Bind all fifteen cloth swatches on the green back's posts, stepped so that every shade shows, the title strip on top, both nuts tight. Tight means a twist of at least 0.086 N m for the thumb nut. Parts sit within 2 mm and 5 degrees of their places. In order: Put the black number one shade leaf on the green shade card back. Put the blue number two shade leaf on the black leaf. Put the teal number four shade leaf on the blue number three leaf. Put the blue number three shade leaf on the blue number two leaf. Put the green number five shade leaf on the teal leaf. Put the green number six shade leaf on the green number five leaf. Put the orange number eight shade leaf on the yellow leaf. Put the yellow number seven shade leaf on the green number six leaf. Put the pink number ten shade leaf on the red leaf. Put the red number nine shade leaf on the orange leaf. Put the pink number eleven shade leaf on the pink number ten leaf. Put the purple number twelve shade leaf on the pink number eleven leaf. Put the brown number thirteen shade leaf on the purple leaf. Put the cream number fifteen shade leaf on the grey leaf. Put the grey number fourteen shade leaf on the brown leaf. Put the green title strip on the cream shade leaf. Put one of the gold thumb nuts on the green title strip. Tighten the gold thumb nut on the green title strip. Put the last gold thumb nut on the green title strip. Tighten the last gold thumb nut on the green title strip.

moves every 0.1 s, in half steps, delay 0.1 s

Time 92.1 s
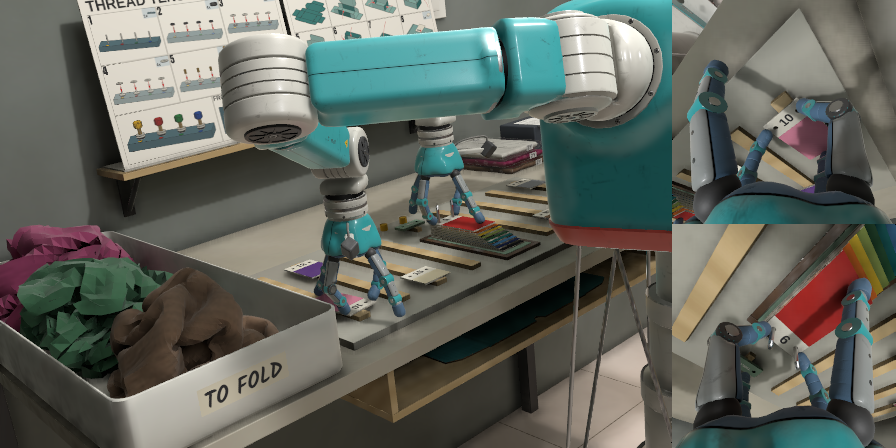C516 R532598598500600500424500435042t500472623i583500619m500527623r425500622e592535639 L492604523500600500429500429042t500527622i576500622m500471622r420500620e478519459

Rt500513495i503500498 L501486498
Rt500509497i504500498m500486495r494500497 L501466498501502498500
Rt500500499i509500493m500498498r488500494 L502442501500508500500
R501494498t500493500i507500495m500507500r481500488 L506428505500520500500
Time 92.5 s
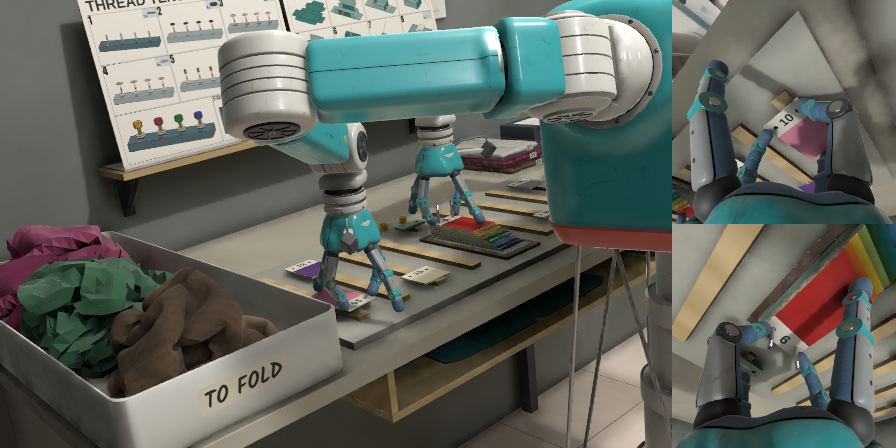C516 R532598598500600500424500435042t500472623i584500618m500527623r423500621e592535639 L492599523500600500428500430042t500527622i576500622m500472622r420500620e479516457

R501484498t500492500i511500491m500509500r485500489 L518432528500542500500e502462520
R501470498m500509501 L529446553500564500500
R502456501t500497500i504500496r494500495 L538466570499580502500
R506448502i503500497m500502500r494500495 L541482576500588500500
